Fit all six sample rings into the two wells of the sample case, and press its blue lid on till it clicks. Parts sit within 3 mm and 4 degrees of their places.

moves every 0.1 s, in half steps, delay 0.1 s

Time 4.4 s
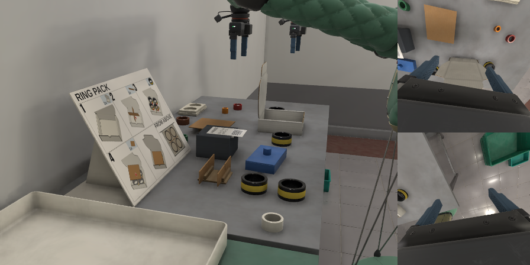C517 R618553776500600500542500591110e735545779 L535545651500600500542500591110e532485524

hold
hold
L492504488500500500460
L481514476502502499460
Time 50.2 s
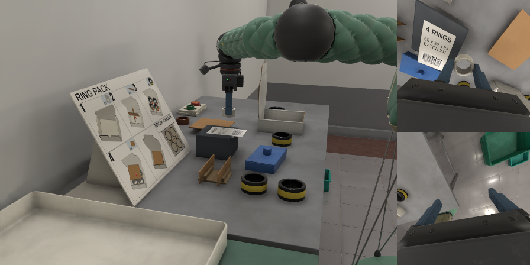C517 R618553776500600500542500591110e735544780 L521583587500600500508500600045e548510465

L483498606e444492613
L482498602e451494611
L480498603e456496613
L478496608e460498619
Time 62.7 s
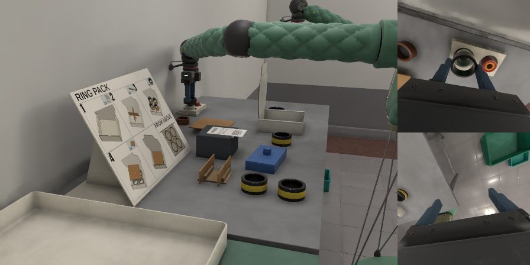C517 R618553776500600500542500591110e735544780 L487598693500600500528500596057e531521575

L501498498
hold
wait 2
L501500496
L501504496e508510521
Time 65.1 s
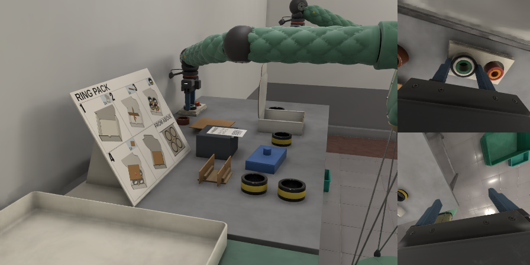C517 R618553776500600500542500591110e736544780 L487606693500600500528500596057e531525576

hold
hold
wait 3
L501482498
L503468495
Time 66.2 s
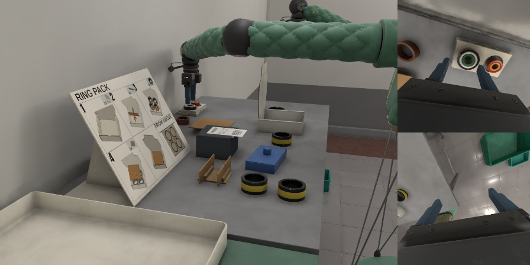C517 R618553776500600500542500591110e735544780 L488596689499600500528500596066e530519569

L483488399e487498429
L479496402e491502430
L481500414e494508441
L482500426e496512455
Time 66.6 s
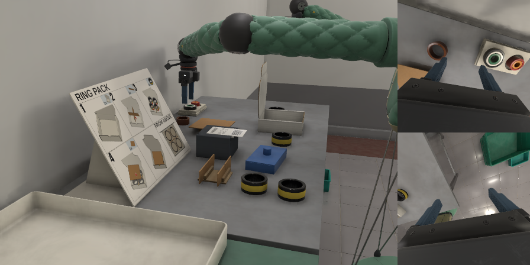C517 R618553776500600500542500591110e736544780 L485593669499600500528500596076e527516550

L486500440e499510465
L488502449e499506475
L494506462
L495508472
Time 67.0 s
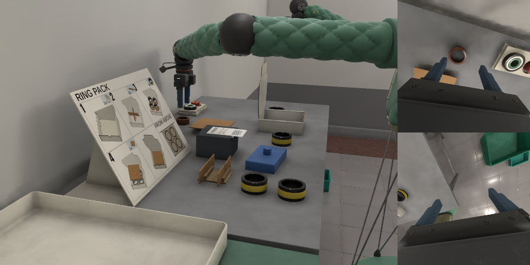C517 R618553776500600500542500591110e736544780 L481595656499600500528500596076e526516538

L500514484
L500514494
L501508498
L501504498
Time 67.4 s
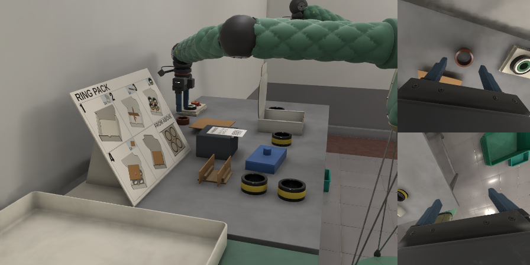C517 R618553776500600500542500591110e736544780 L480597652499600500528500596076e526517535

hold
hold
hold
L503510497
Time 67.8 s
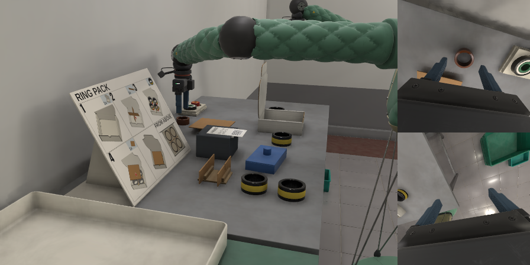C517 R618553776500600500542500591110e736544779 L480598652499600500528500596076e526518535

L504526499500500500490
L504538499
L502540499
L501532498
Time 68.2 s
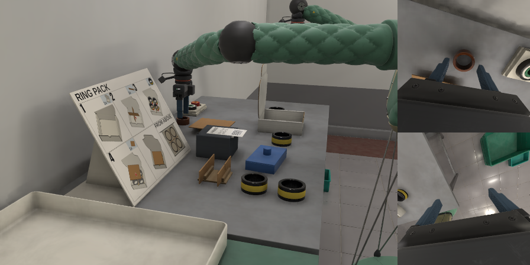C517 R618553776500600500542500591110e736544779 L481605652500600500528500596066e526521536

L501520498e499516521
L501504498
hold
hold
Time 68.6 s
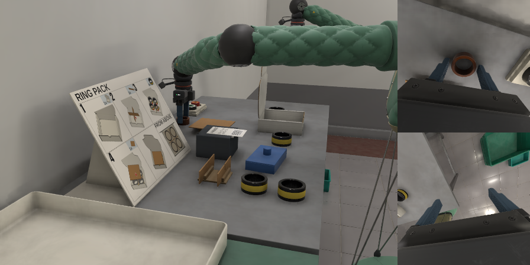C517 R618553776500600500542500591110e736544780 L481609652500600500528500596066e526523537

L501498498500500500479
hold
hold
hold
hold
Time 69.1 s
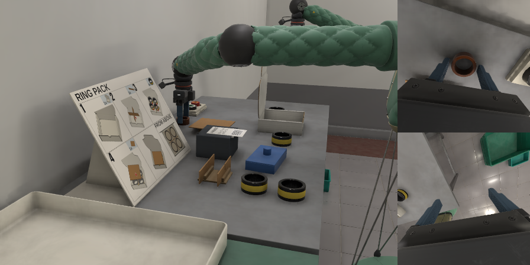C517 R618553776500600500542500591110e736544780 L481609652500600500528501596066e526523537

hold
hold
hold
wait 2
L501482498
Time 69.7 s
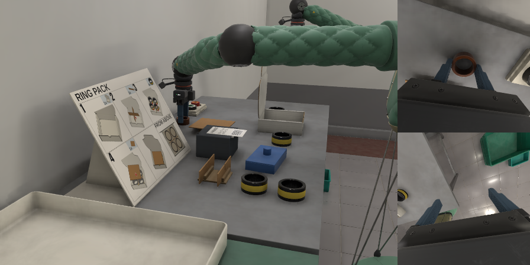C517 R618553776500600500542500591110e736544779 L481609652500600500528501596052e526523537

L502462499
L504436507
L510418520e500472531
L521424548e502472553
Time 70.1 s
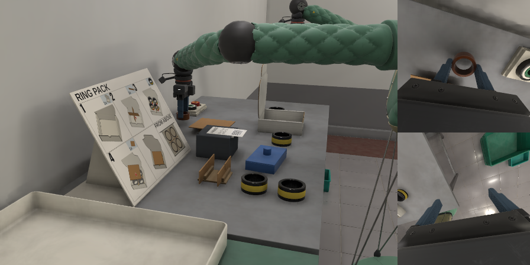C517 R618553776500600500542500591110e736544779 L481602653499600500528500596052e526520536

L535446575e503484580
L547474589e505498594
L552486592e507504595
L551496590502500499500e510514591
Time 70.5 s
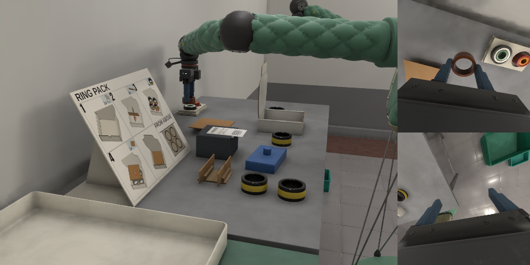C517 R618553776500600500542500591110e736544779 L488590668500600499528501596052e527514548

L546498587e513514594
L535498584e517514599
L524496581e520518602
L510496576e523520599
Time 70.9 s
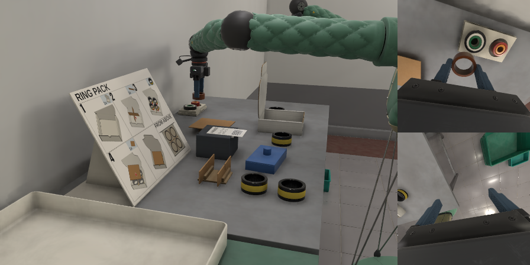C517 R618553776500600500542500591110e735544780 L498590689500600500528500596052e530515570

L498498567
L486500556
L484504546
L483508536
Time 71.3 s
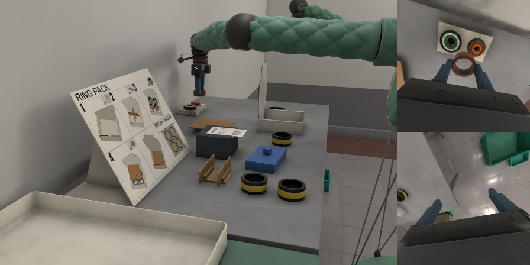C517 R618553776500600500542500591110e735544780 L497591703500600500528500596052e533517581

L485510527
L488514518
L492518510
L497520505
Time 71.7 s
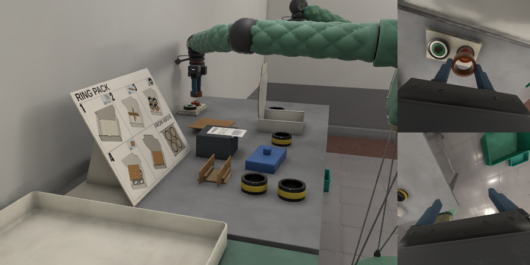C517 R618553776500600500542500591110e735544780 L494594710500600500528500596052e537520590

L500518500
L499510498
L499504498
hold
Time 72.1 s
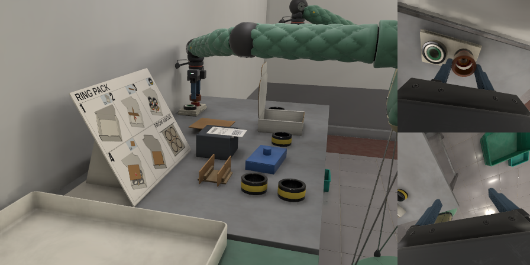C517 R618553776500600500542500591110e735544780 L493598711500600500528500596052e537523592

hold
hold
L501498496e511506524
L503502495
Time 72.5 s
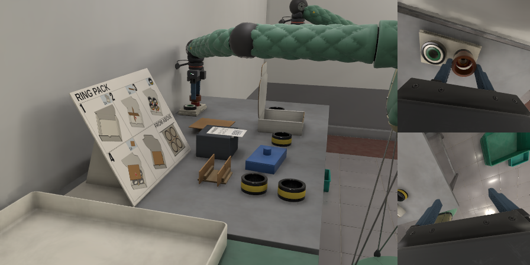C517 R618553776500600500542500591110e735544780 L493599711500600500528500596052e537523592

L503504495
L501506496
L501508496
L501508498
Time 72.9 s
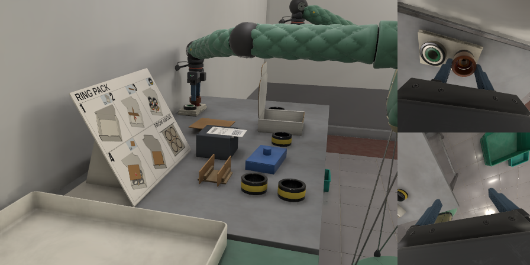C517 R618553776500600500542500591110e735545780 L493600711500600500528500596052e537523592

L501506498
L501506498
L501506498
L501508498
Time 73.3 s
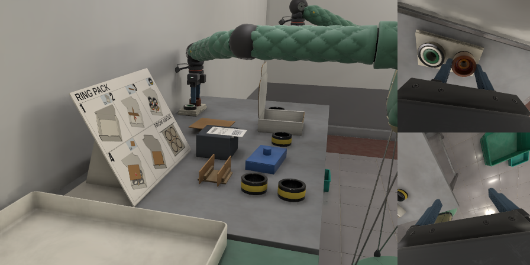C517 R618553776500600500542500591110e735545780 L493603711500600500528500596052e538525592

L503508497
L503506497
L501506496
L501506496
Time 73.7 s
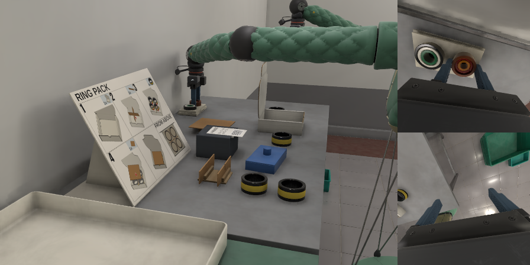C517 R618553776500600500542500591110e735545780 L493605711500600500528500596052e538526593

L501504498
L501500498
hold
hold
L501498498500500500514
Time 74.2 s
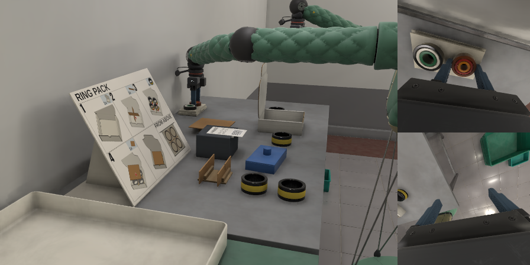C517 R618553776500600500542500591110e735545780 L493606711500600500528500596052e538527593

L501498498500500500509
hold
hold
hold
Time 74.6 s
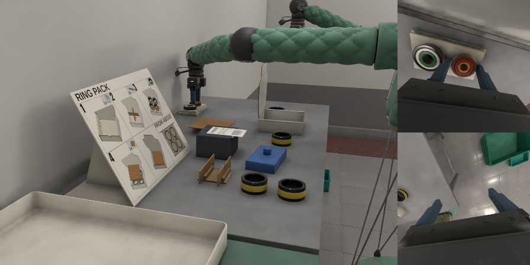C517 R618553776500600500542500591110e735545780 L493606711500600500528500596061e538527593

hold
L501480498
L501460496
L505432488e502474506
L510414475500500500484e495462491
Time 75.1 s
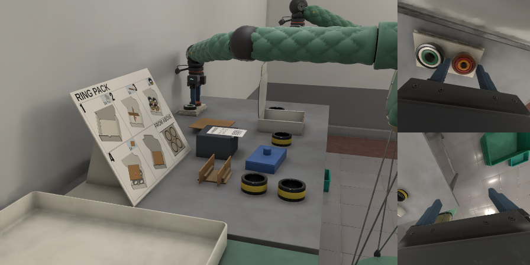C517 R618553776500600500542500591110e735545780 L493603711500600500528500596061e537525592

L516418446e484458457
L525440418
L527466400
L528488391e475494401
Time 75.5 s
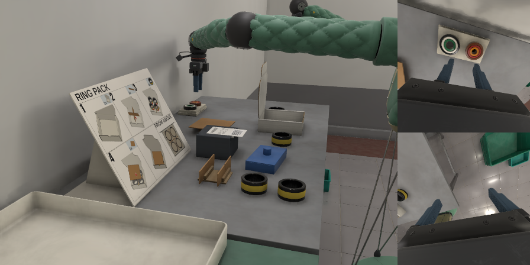C517 R618553776500600500542500591110e735544780 L496587700499600500528500596045e533514578

L528498389e480498404
L527498387e484496405
L527500387e490498401
L525498387e494500402
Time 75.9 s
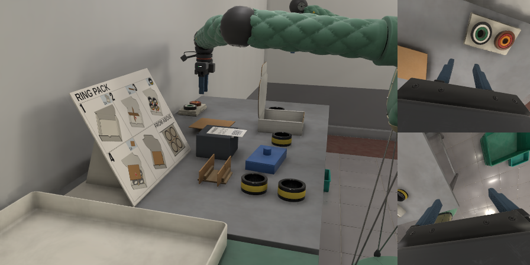C517 R618553776500600500542500591110e736544780 L502586677499600500528500596045e527511553

L525500387e498506407
L523500388e502504408
L525500385e507502403
L523498388e510502408
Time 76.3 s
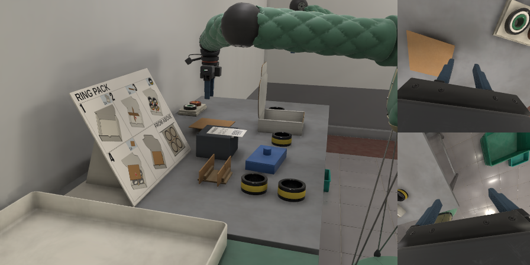C517 R618553776500600500542500591110e735544780 L507586653499600500528500596045e527509529

L523498388e514506407
L525498387e518506408
L526500389e523506409
L528500389e528506405
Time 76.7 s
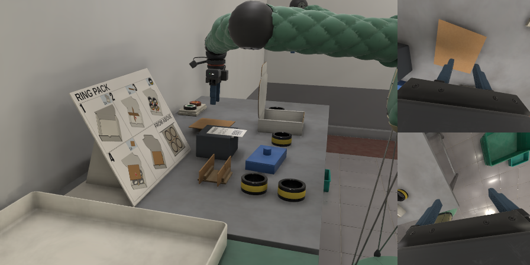C517 R618553776500600500542500591110e736544779 L512586629499600500528500596045e531508505

L528500391
L530498390
L533498392
L536498391e547510406
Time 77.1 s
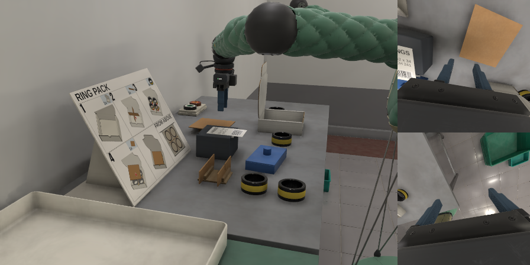C517 R618553776500600500542500591110e735545779 L518586606499600500528500596045e539510482

L539498392e552506409
L541500391
L544498395
L546498396
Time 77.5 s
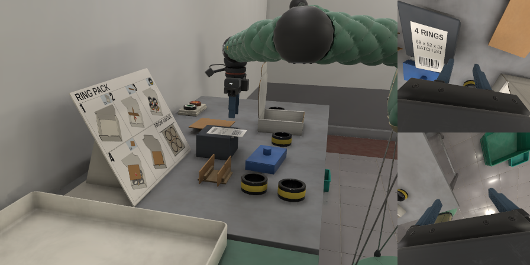C517 R618553776500600500542500591110e735545779 L526586582499600500528500596045e551512459

L551498399
L554500402
L550500416
L547502423
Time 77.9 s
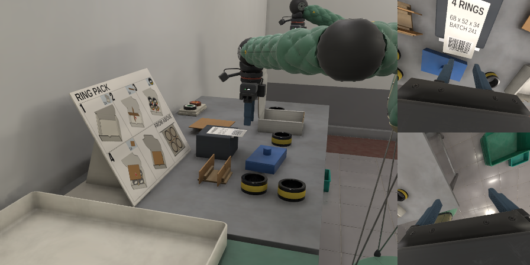C517 R618553776500600500542500591110e735545779 L537586561499600500529500596045e568517439

L541508439
L534516451
L526524466
L517528479
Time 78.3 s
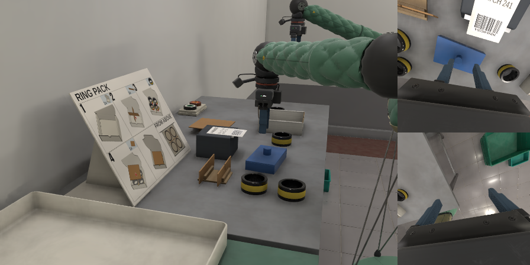C517 R618553776500600500542500591110e735545780 L546588547499600500528500596045e583522427

L509526487
L505520495
L503514497
L502506499
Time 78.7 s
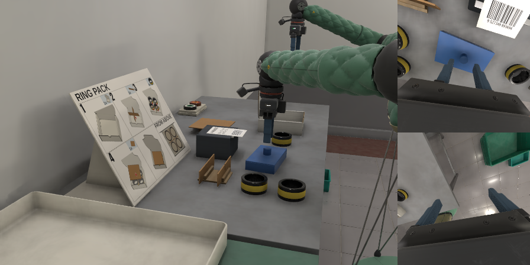C517 R618553776500600500542500591110e735545780 L548594544500600500528500596045e586523425

hold
hold
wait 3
L500498500
hold
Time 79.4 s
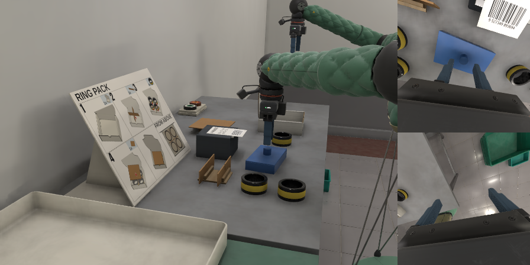C517 R618553776500600500542500591110e735545780 L548595544500600500528500596045e586523425

hold
hold
L502512499e491496506
L502524499500500500490e488496509
L500534500e484500511
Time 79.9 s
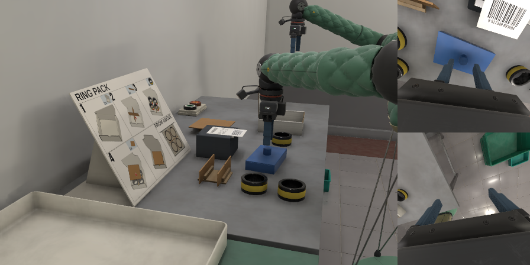C517 R618553776500600500542500591110e735545780 L548596544500600500528500596045e586523425

L499538498e486504508
L501530498e487504506
L501516498e489502505
Le491500505
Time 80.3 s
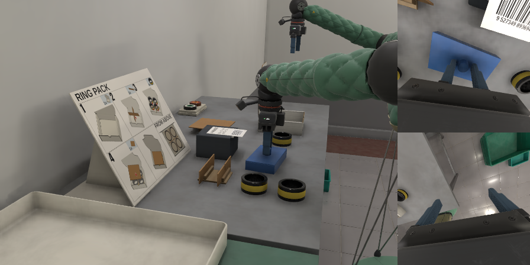C517 R618553776500600500542500591110e735545779 L548604544500600500528500596035e584524426

L502500499
hold
L502498499500500500479
hold
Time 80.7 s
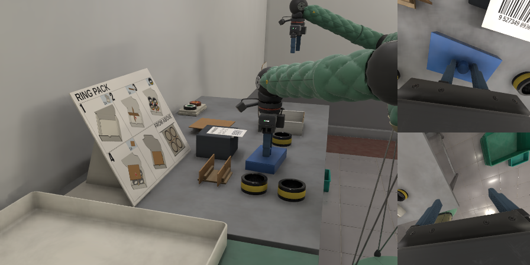C517 R618553776500600500542500591110e735545780 L548605544500600500528500596035e584524426

hold
hold
hold
hold
L501482498
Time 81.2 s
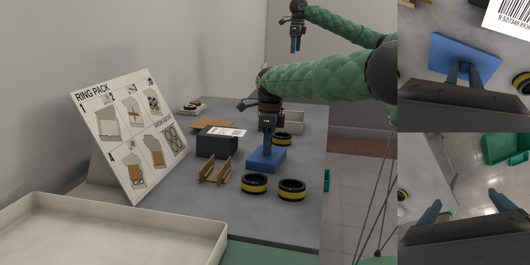C517 R618553776500600500542500591110e735545780 L548605544500600500528500596023e584524426

L499462498
L499432502500498500500
L494410508
L480404526500498500500
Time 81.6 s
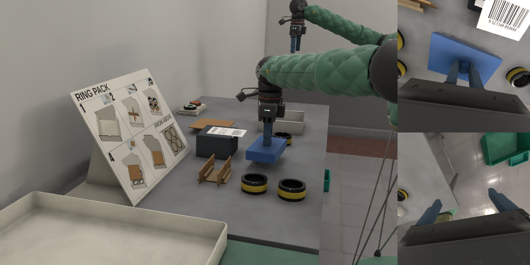C517 R618553776500600500542500591110e735545780 L547594545500600500528500596023e585523426

L465416547e443466541
L450440568500498500500e417460568
L444468584e408464579
L442486592500498500500e404470590
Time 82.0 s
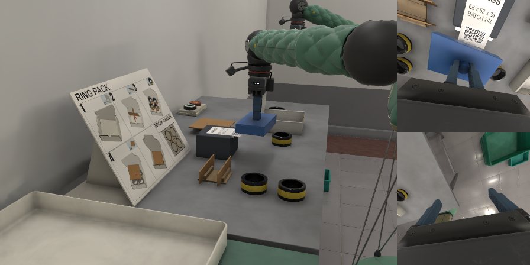C517 R618553776500600500542500591110e735545780 L539579557500600500526500596023e575517433

L445494596e409472593
L452496596e416480595
L454498598502498501500e422480602
L456498599
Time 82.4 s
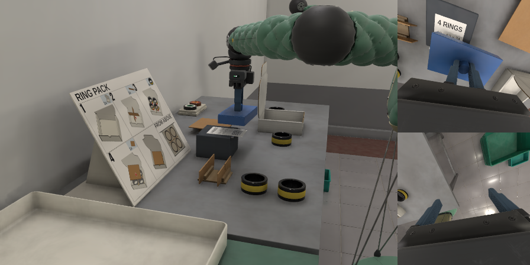C517 R618553776500600500542500591110e735544780 L527578578501600499525500597023e557511453

L458496598501498502500
L461498602501498502500
L464498605e442490613
L468498604502498499500e449488616
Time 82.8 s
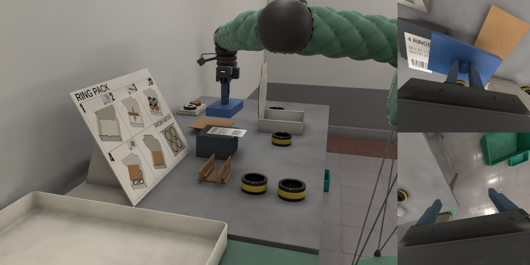C517 R618553776500600500542500591110e735545779 L518579601500600500524500597023e543507474

L468496602
L470496603501498502500
L472496603501496502500
L474498602
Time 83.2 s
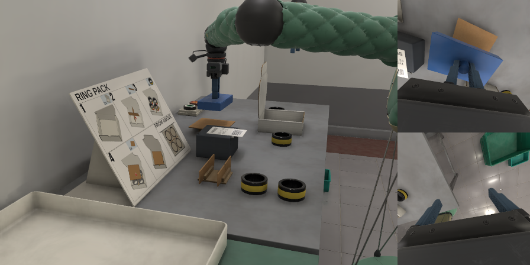C517 R618553776500600500542500591110e736544780 L511578624500600499522500598023e533505498

L475498604e474504619
L475496604501498502500e481502619
L473494607e485508620
L474496602502498501500e490510617
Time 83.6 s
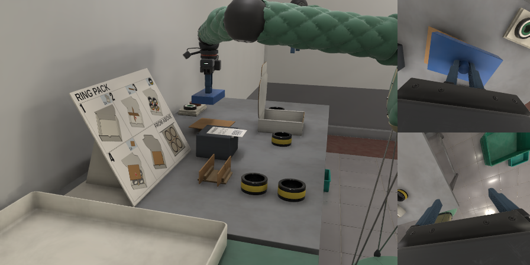C517 R618553776500600500542500591110e736544779 L505578648500600499520501598023e528505521

L475496604502498501500e495512619
L474498601e500516622
L474498596501498502500e505518619
L475496592e509520618
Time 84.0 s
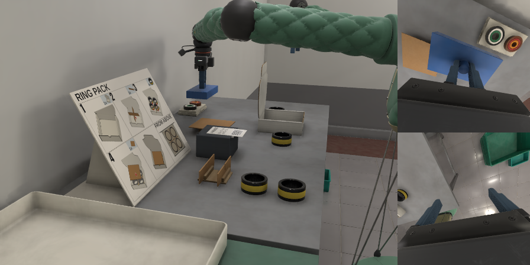C517 R618553776500600500542500591110e735544780 L499579674500600500519500598023e528507551

L477496583e513522608
L478500570502498501500e515520600
L479504562
L479510553
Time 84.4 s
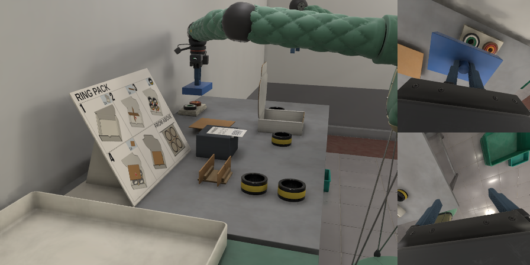C517 R618553776500600500542500591110e735544780 L495579689500600500518500598023e530508565

L484518546
L485524535
L489530528500498500500
L493538519
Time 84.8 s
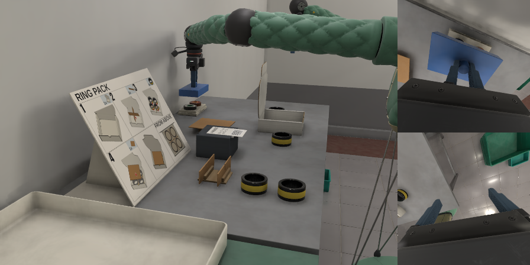C517 R618553776500600500542500591110e735544780 L491584699500600500517500598023e533513578

L497542511e514532544
L499536502501500502500e511526532
L502522499
L501512496
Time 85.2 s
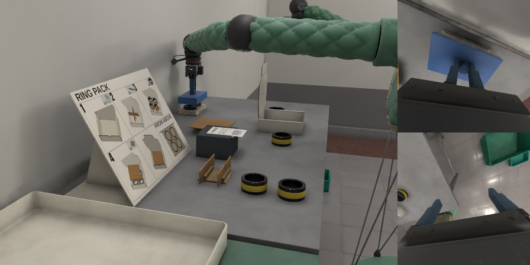C517 R618553776500600500542500591110e735545780 L490593702500600500517500599023e534517583

L501504496
hold
hold
hold
hold
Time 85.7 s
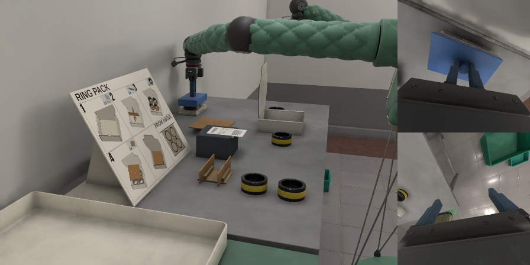C517 R618553776500600500542500591110e735544780 L490594702500600500517500599023e534519583

hold
L501494496
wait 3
L501498498
L501502496
L501506496500502500500
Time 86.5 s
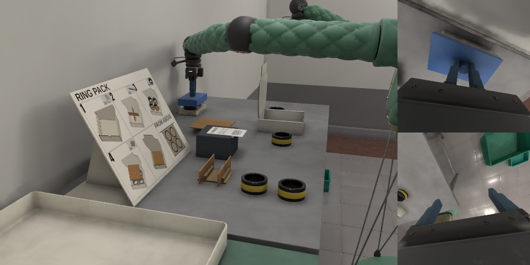C517 R618553776500600500542500591110e735544780 L490594702500600500517500599023e534518583

L501508496
L501508498
L501506498
L501506498
